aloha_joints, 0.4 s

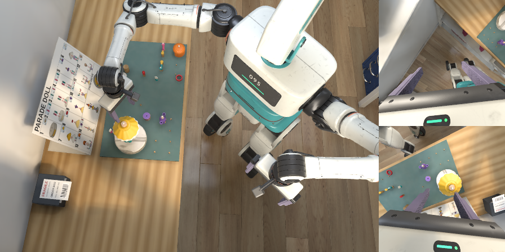R joints 88 53 -77 92 -90 100 -63, 497 -299 253, 1 3 -100, 98 20 1, 80. L joints -18 133 41 113 -46 87 -136, 357 258 403, 0 0 -100, 0 -100 0, 128. Torso joints 392. Base. Camera 663 206 1436, -24 -23 -94, -73 69 2
[-0.312, 2.326, 0.716, 1.974, -0.812, 1.520, -2.366, 1.00, 1.534, 0.923, -1.350, 1.601, -1.564, 1.738, -1.094, 0.63, 0.392, 0.000, 0.000, 0.000]

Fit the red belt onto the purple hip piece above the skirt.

[-0.312, 2.326, 0.716, 1.975, -0.812, 1.520, -2.366, 1.00, 1.386, 1.271, -1.325, 1.856, -1.478, 1.618, -1.339, 0.40, 0.392, 0.000, 0.000, 0.000]
